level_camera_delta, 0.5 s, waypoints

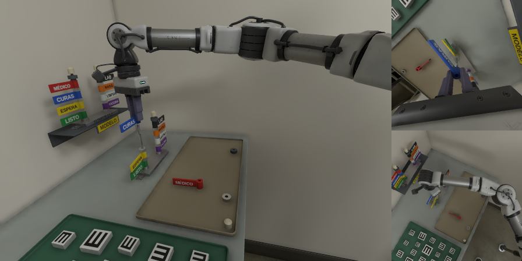R -196 177 570, 0 100 0, -80 0 60, 18. Camera 381, -2 38 92, 100 5 0

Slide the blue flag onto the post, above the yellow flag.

R500509500500500500483
